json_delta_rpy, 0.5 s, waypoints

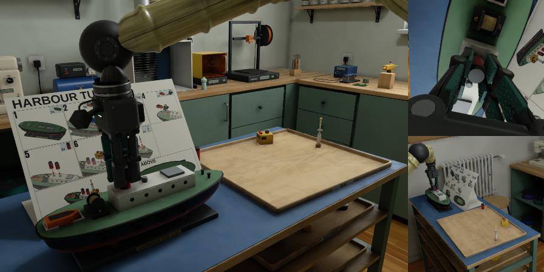R 802 -79 144, -1 -4 -100, 93 -36 0, 19. Camera 363 333 407, 50 -80 -31, -85 -53 -1

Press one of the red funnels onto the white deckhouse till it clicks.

{"arm": {"position": {"x": 0.4, "y": -0.1, "z": -0.2}, "rotation": {"roll": 0.0, "pitch": 0.6, "yaw": 0.0}, "grip": 0.01}}
